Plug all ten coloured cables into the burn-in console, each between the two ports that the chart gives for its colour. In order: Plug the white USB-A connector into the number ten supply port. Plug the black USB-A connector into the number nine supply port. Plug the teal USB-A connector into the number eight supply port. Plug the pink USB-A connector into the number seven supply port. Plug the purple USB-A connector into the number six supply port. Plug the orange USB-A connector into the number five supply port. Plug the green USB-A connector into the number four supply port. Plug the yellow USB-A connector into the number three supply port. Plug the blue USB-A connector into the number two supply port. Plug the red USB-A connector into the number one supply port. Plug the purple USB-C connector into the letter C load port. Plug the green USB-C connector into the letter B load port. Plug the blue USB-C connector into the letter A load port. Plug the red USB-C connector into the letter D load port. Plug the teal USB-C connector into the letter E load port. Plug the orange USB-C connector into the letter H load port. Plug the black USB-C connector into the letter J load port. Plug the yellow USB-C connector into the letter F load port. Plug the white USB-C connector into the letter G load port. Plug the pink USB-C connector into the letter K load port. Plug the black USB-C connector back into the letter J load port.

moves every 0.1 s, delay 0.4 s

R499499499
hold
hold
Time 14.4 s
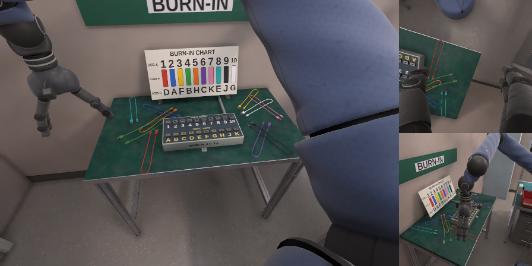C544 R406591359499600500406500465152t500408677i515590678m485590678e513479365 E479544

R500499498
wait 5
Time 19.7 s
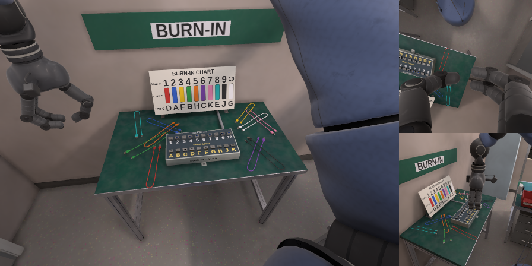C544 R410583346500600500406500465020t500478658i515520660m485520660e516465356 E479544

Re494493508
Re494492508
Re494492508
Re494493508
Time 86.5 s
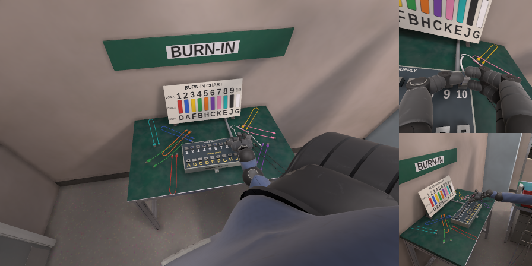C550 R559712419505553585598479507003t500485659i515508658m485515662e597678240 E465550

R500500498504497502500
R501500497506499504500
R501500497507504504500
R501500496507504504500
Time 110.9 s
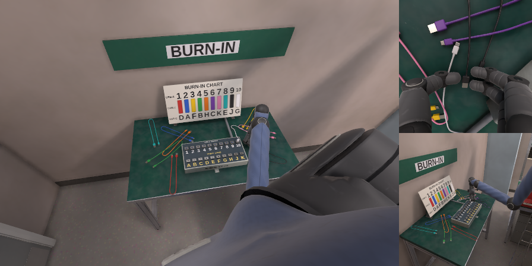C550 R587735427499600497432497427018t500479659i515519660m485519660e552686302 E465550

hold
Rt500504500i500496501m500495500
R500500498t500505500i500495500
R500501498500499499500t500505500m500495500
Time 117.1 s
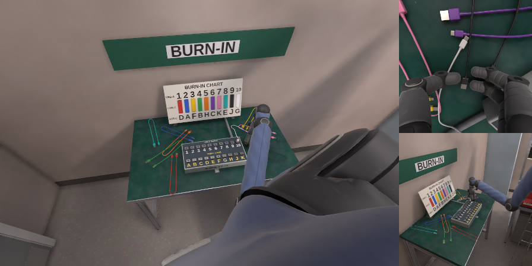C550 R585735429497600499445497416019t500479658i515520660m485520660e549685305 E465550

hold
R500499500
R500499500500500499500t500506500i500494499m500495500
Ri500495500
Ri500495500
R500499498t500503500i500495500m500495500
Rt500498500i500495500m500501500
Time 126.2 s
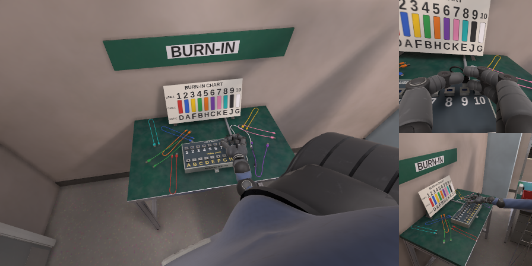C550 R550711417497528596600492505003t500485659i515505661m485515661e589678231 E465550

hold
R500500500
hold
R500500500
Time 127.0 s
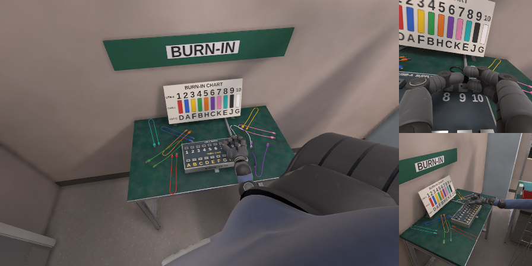C550 R551713417495526596599487508003t500485659i515505661m485515661e592677230 E465550

R500500500
R500499499
hold
hold
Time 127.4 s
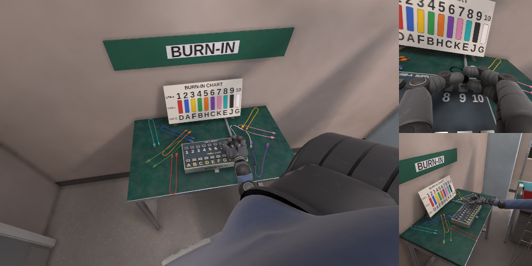C550 R550713417495526596599487508003t500485659i515505661m485515661e592678231 E465550

hold
hold
hold
hold
hold
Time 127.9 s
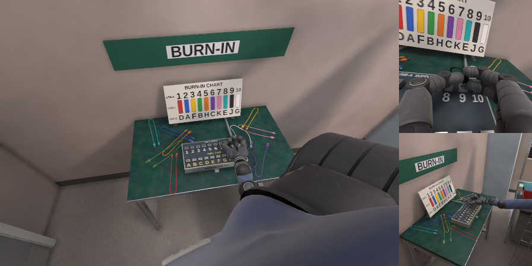C550 R551713417495526596599487508003t500485659i515505661m485515661e592678231 E465550

R499499499
R499499500499499500500
hold
R499499500
R499499500500499500500
R498500500501500499500
R498500500501502499500
R497500499500502500500
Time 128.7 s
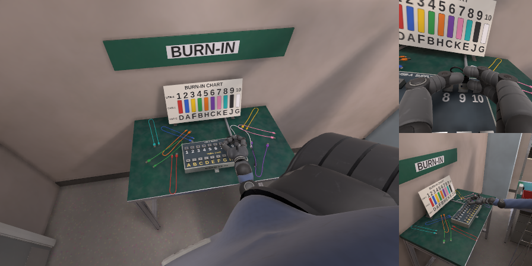C550 R550713417495527596599487509003t500485659i515505661m485515661e593677231 E465550

R497499499500500501500
R498499500500499501500
R499499500500499501500
R500499500500499504500
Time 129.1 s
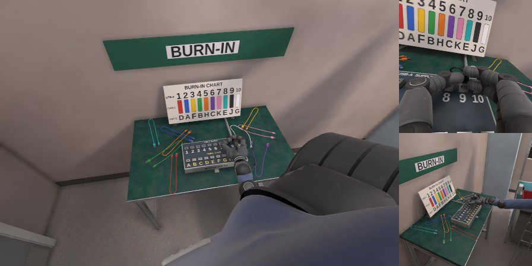C550 R550713417496527596599486508003t500485659i515505661m485515661e591678231 E465550

R501499500499499506500
R501499500499501508500
R501500500499503508500
R501500499499503506500
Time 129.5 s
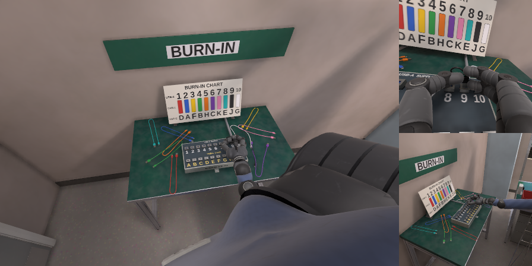C550 R550713417495527596599488509003t500485659i515505661m485515661e592678231 E465550

R500500499499500503500
hold
hold
hold
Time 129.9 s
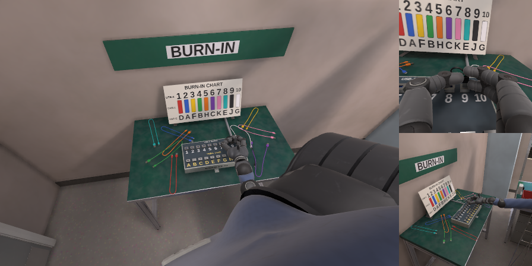C550 R550713417494528596600499507003t500485659i515505661m485515661e590678230 E465550

hold
R500499500501498499500
R500499499501495499500
hold
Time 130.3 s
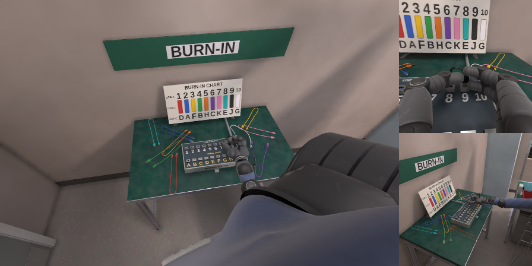C550 R551713417493528596600501507003t500485659i515505661m485515661e591678230 E465550

R500499499500501500500
R500500498500501500500
R500500498500499500500
hold
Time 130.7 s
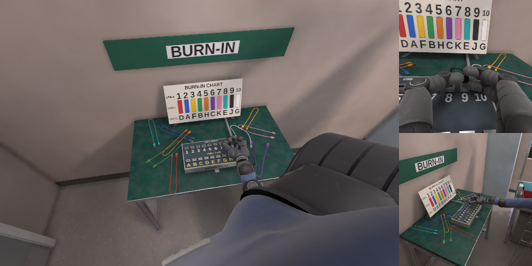C550 R551713417489528595599500511003t500485659i515505661m485515661e596676231 E465550

R500501499500502500500
R499502499
R499503499500500500500
R500502499
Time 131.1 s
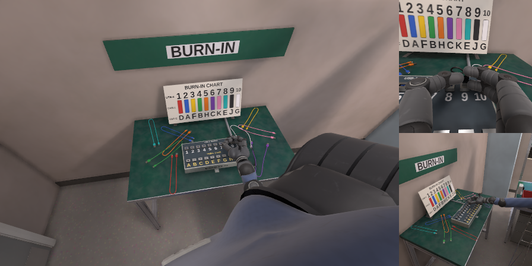C550 R551713417489528595599500511002t500485659i515505661m485515661e595676231 E465550

R500501499500499500500
hold
hold
R500501499500499500500
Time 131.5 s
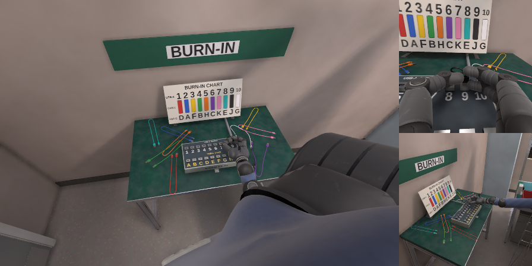C550 R551714417490528596599500510002t500485659i515505661m485515661e594677231 E465550

R500501499500497500500
R500501499500496500500
R500502499500499500500
R499503499500502499500
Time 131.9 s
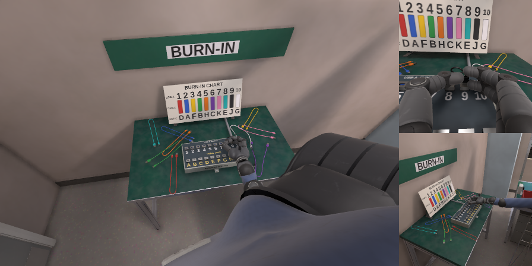C550 R551714417489528596599501511002t500485659i515505661m485515661e595676231 E465550

R499503499
R499503499500500500500
R500503499500499500500
hold
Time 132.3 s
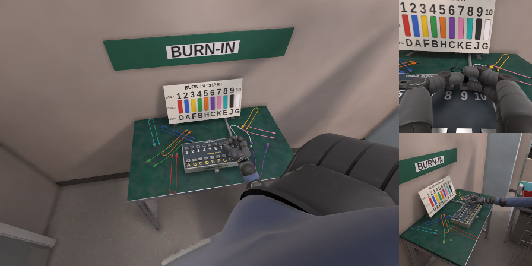C550 R551714417487527595599501513002t500485659i515505661m485515661e596676231 E465550

hold
R500501500t500511494i500491494m500490495
R500500500t500513493i500490493m500488494
R500499500t500509495i500495495m500492495
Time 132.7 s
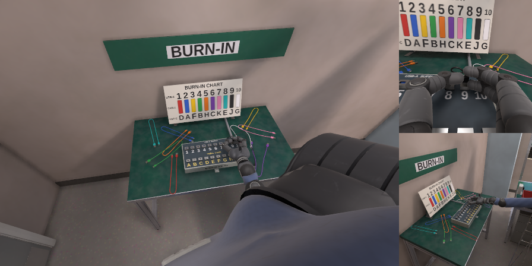C550 R551715417487527595599500513002t500485658i515505661m485515661e596676231 E465550

Rt500501498i500506498m500498497
Rt500495500i500513499m500503499
Rt500494501i500513500m500504499
R499499499t500494501m500504500
Rt500498500i500504500m500502500
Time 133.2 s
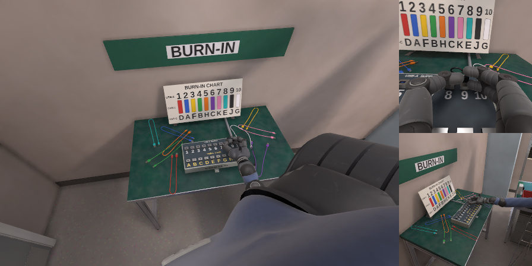C550 R551715417487528595599500513003t500485658i515507660m485515661e596676231 E465550

Ri500501500
R500497499
R500494499
R501489498
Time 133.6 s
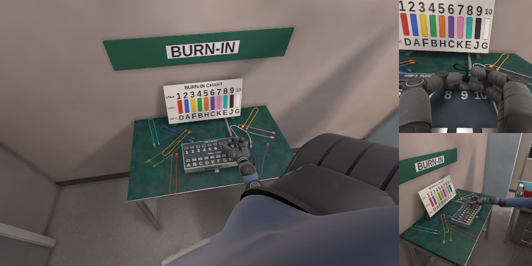C550 R551715417487527595599500513017t500479658i515518660m485519660e596676231 E465550

R500483499499503497500
R498480500498505494500e490504501
R494486501498505494500e485507504
R493495502498505495500e482508505
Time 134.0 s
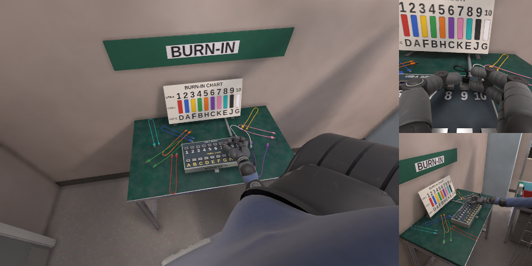C550 R551713416487527595599500513017t500480658i515519660m485519660e597675230 E465550

R493499504
R493500504
hold
hold
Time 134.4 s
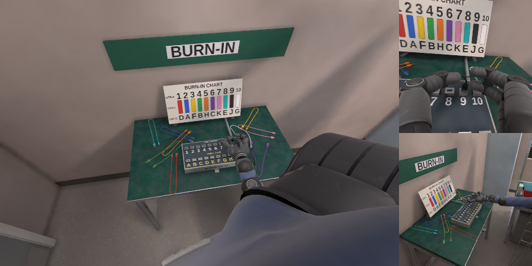C550 R550708417496531595600493507017t500480658i515519660m485519660e591678231 E465550

hold
R499499499m500499500
R499501499
R499503500501501499500
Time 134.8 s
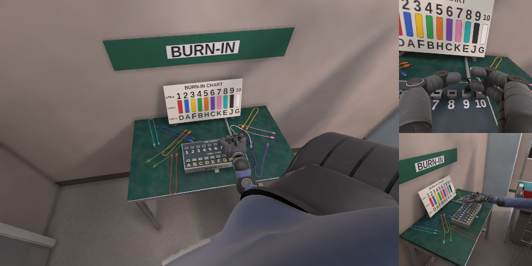C550 R548708418497531595600492506017t500480658i515519660m485519660e589679232 E465550

R499505500
R499506500
R500505500m500499500
R500505499
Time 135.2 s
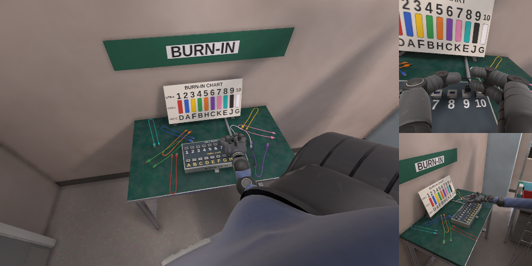C550 R548708418498531595599491505017t500480658i515519660m485519660e588679232 E465550

R499506498
R498507496
Rm500498500
hold
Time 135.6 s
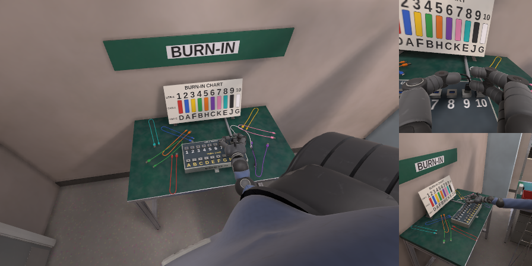C550 R548710419498530595599491505017t500480658i515519660m485519660e587680233 E465550

R499507497499500501500m500496499
R499508497m500495499
hold
hold
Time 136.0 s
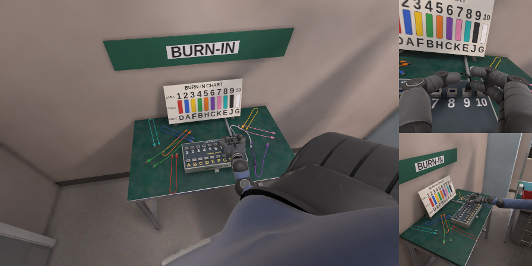C550 R548710419498530595599490505018t500480658i515519660m485521661e587680233 E465550

R499506498m500494498
R499504499
R500501500m500493498
R500499499
R500498499m500494498
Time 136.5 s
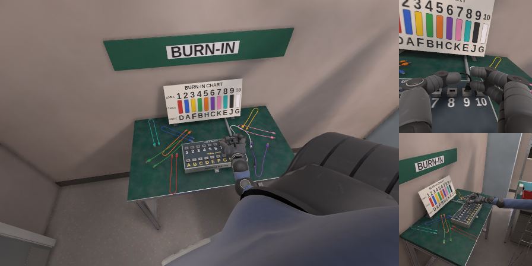C550 R548710419498530595599490505018t500480658i515519660m485521661e587680232 E465550

R500498499
Rm500497498
Rm500499499
hold
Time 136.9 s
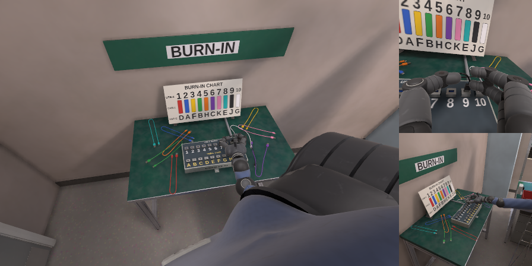C550 R549709418498531595599491505016t500480658i515519660m485517660e588679232 E465550

Rm500501500
Rm500502500
R499496499
R499494498m500503501
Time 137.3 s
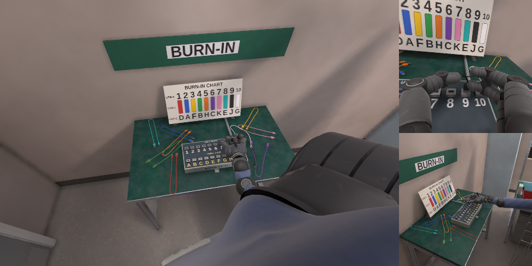C550 R549709418498531595599491505015t500480658i515519660m485515659e588679232 E465550

R499495498
hold
hold
hold
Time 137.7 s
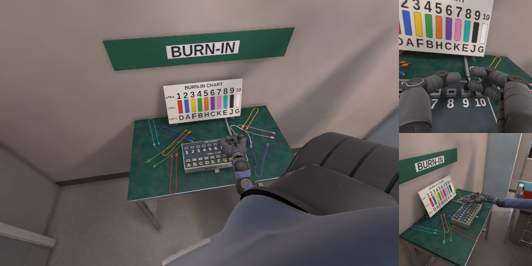C550 R549708418498531595600491505015t500480658i515519660m485517659e588679231 E465550

R498500500
R496502500
R497502500
R499502499
R500502498
R499502498
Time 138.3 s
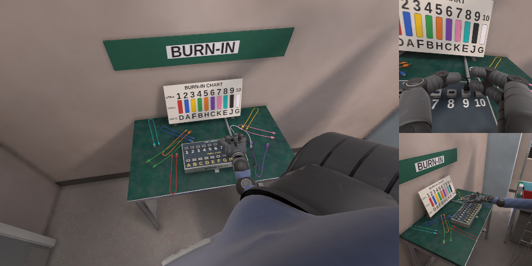C550 R548709418498531595600491505016t500480658i515519660m485518660e587679232 E465550

R500504498
R500506498m500500501
R500508498
R499509498
